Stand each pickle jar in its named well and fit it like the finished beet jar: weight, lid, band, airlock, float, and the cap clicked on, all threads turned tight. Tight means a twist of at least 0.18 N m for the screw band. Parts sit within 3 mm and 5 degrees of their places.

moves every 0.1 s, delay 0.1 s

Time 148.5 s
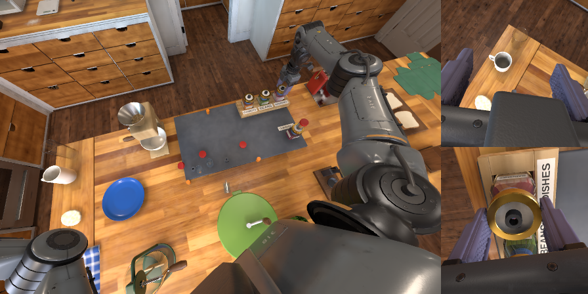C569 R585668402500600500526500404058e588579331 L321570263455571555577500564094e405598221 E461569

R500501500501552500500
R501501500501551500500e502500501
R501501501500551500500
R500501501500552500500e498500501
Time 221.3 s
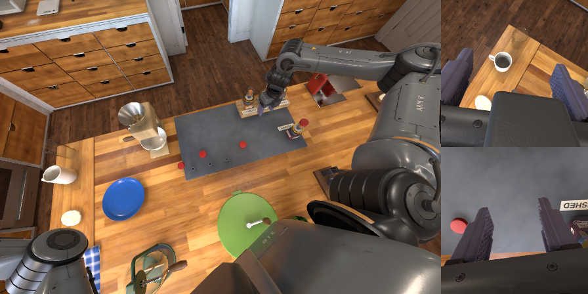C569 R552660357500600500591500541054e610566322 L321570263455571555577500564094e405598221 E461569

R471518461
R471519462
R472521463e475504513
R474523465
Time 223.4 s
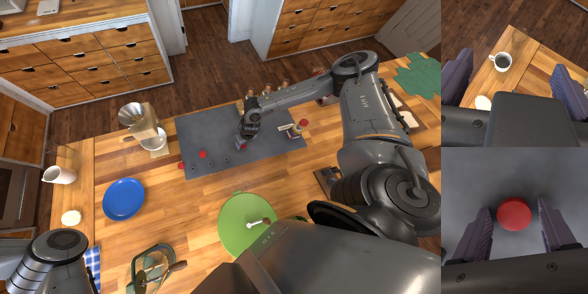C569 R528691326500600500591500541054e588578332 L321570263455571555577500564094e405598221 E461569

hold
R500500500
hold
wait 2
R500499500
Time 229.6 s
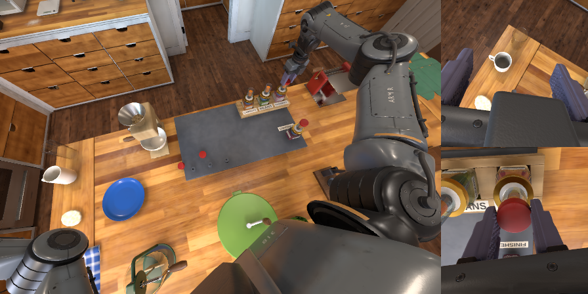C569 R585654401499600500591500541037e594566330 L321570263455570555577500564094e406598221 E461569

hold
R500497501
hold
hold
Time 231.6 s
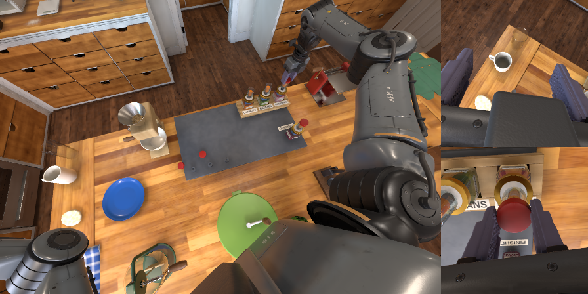C569 R585652402500600500591500541037e592566331 L321570263455571555577500564094e406598221 E461569

hold
hold
hold
hold
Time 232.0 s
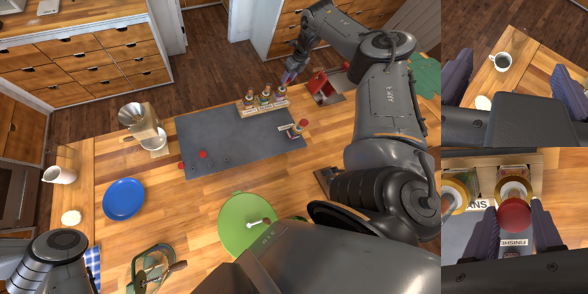C569 R585652402500600500591500541037e592566331 L321570263455571555577500564094e406598221 E461569

hold
hold
hold
hold
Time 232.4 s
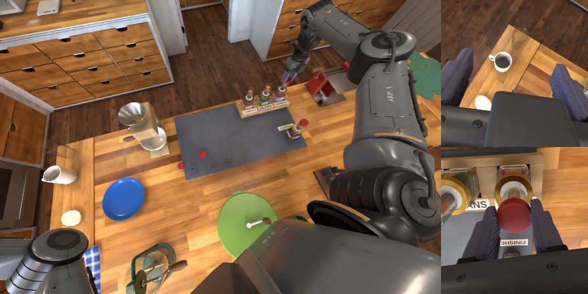C569 R585652402500600500591500541037e592566331 L321570263455571555577500564094e406598221 E461569

hold
hold
hold
hold
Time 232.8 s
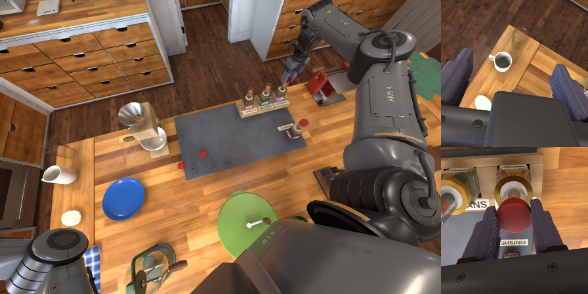C569 R585652402500600500591500541037e592566331 L321570263455571555577500564094e406598221 E461569

hold
hold
hold
hold
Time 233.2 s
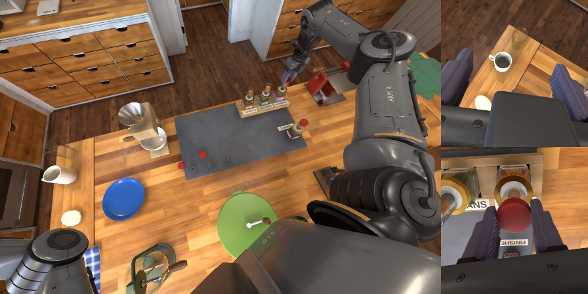C569 R585652402500600500591500541037e592566331 L321570263455571555577500564094e406598221 E461569

hold
hold
hold
hold
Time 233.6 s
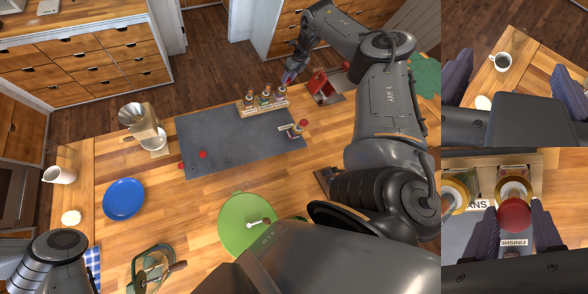C569 R585652402500600500591500541037e592566331 L321570263455571555577500564094e406598221 E461569

hold
R500502500
R500504500
R500505500
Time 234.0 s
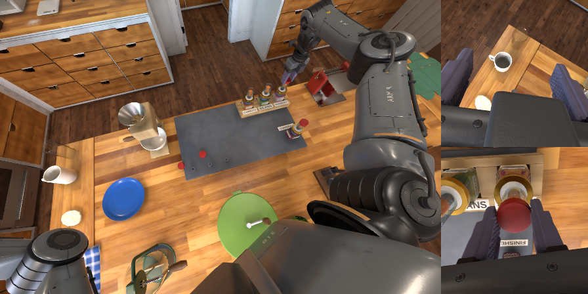C569 R585653402500600500591500541037e592566331 L321570263455571555577500564094e405598221 E461569

R500504500500500500510
hold
hold
hold
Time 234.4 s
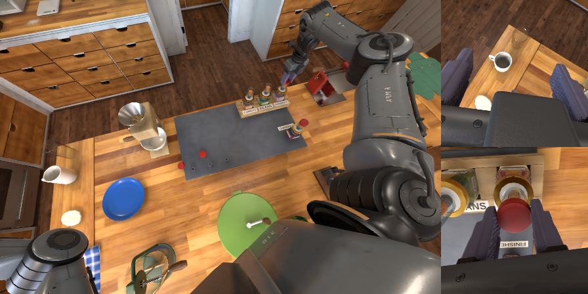C569 R585654402500600500591500541043e592567331 L321570263455571555577500564094e405598221 E461569

R500499500
R500493500
R499485499500500500506e503489498
R494479495
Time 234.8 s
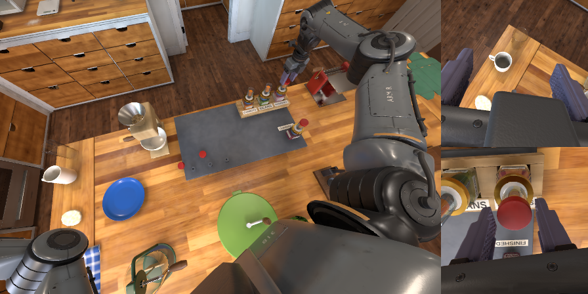C569 R585652402500600500591500541053e592566331 L321570263455570555577500564094e406598221 E461569

R487478490
R475486480
R465495471
R460503467
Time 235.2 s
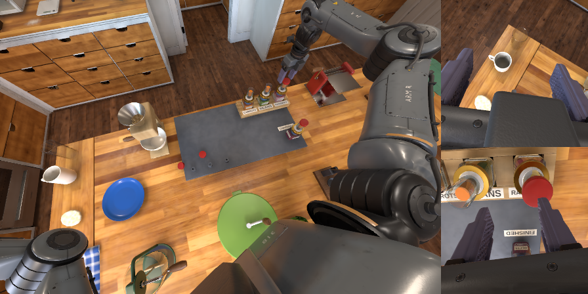C569 R576644395500600500591500541053e599561328 L321570263455570555577500564094e405598221 E461569

R459507467
R459510467
R459512467
R459513467e494500503
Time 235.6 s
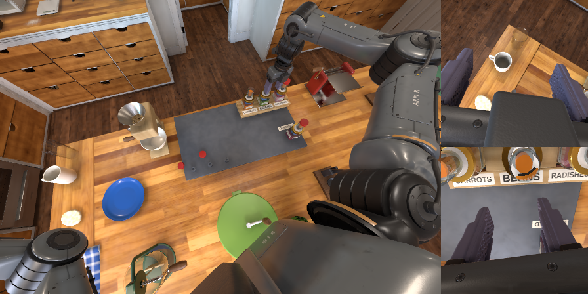C569 R558647380500600501591500541053e604562326 L321570263455571555577500564094e405598221 E461569

R459513467
R459512468
R460513468
R459513468
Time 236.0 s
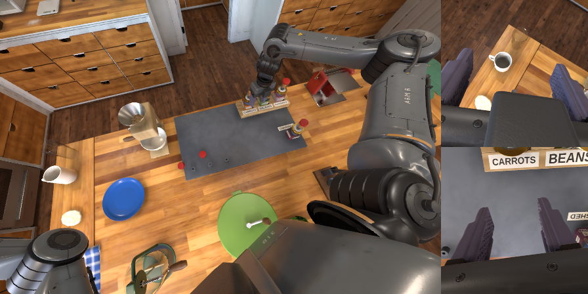C569 R540653366500600500591500541053e600563328 L321570263455571555577500564094e406598221 E461569

R460512467
R460512467e472500509
R459513468
R459512468
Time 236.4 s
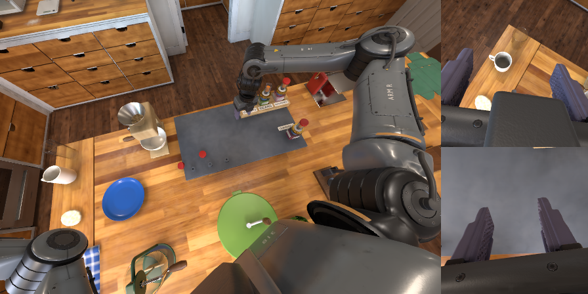C569 R522659351500600500591500541053e589564332 L321570263455571555577500564094e405598221 E461569

R460512467
R460513467
R460513467
R459513468e457506502
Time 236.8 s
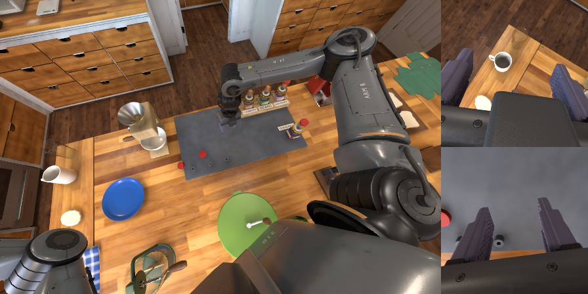C569 R504664336500600500591500541053e573566335 L321569263455571555577500564094e405598221 E461569

R459513468
R461515468
R461516468
R463518470
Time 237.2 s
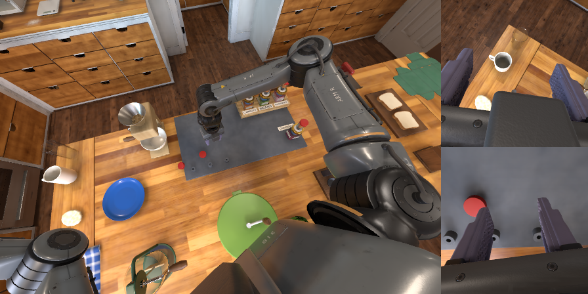C569 R484672320500600500591500541053e549573334 L321570263455571555577500564094e406598221 E461569

R467520474
R478518482
R489514491
R496508497
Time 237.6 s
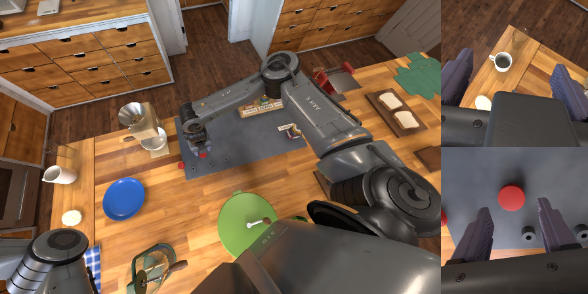C569 R474679312500600500591500541053e537578331 L321570263455571555577500564094e406598221 E461569

hold
R500500500
hold
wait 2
R500505500
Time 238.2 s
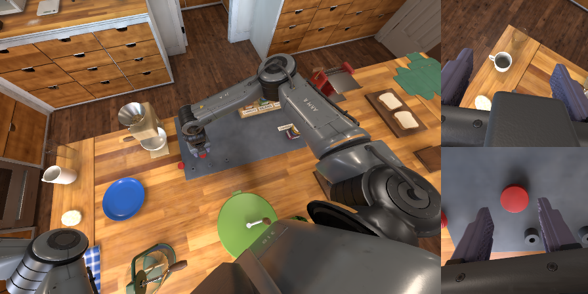C569 R473681311500600500591500541053e536579330 L321570263455571555577500564094e406598221 E461569

R500511501
R500517500
R500521501
R501519501e495507497
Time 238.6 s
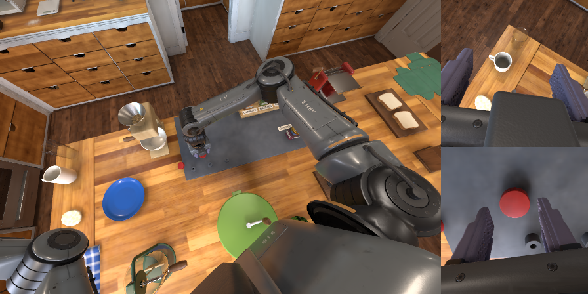C569 R473685311500600500591500541053e535582330 L321570263455570555577500564094e406598221 E461569

R501513500
R499505500
hold
R500500500
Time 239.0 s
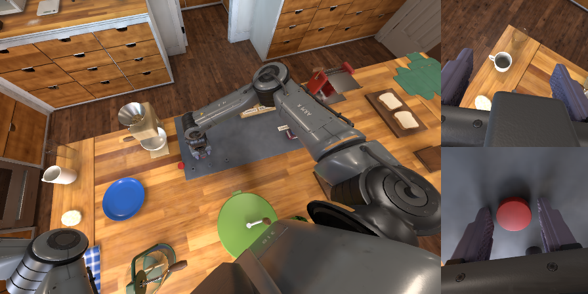C569 R473691312500600500591500541053e534584329 L321570263455571555577500564094e406598221 E461569

R500500500500500500475
hold
hold
hold
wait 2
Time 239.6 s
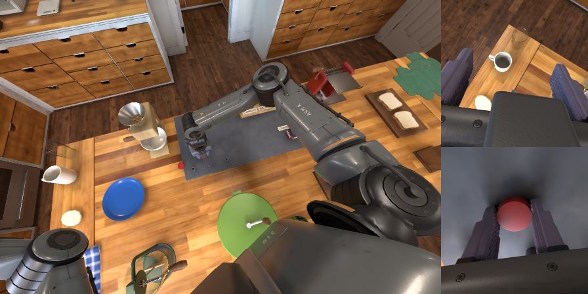C569 R473691312500600500591500541038e534584329 L321570263455571555577500564094e405598221 E461569

hold
hold
R500496500
R501489501
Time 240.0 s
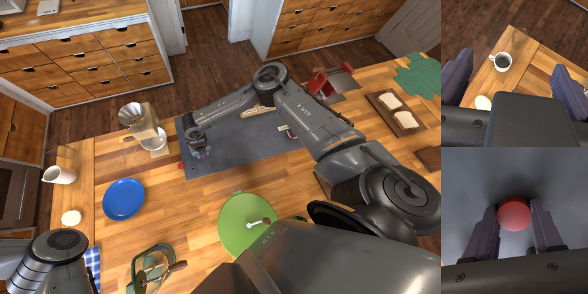C569 R473691312500600500591500541038e534584329 L321570263455571555577500564094e406598221 E461569

R507480507
R516472515
R525469524
R531472529
